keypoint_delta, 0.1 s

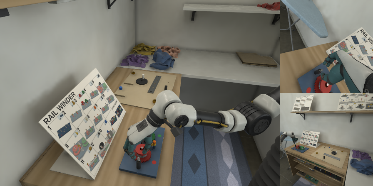R -1 537 428, -1 100 0, -95 -1 -30, 27, tips 15 26 124, 24 68 126, 7 68 125, -10 40 66, -21 39 59. Base. Camera 642, 0 54 84, 100 0 0

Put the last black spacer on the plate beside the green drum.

R499493499506500503497500500t500499500i500501500m500501500r500500499l500499500 B500500500
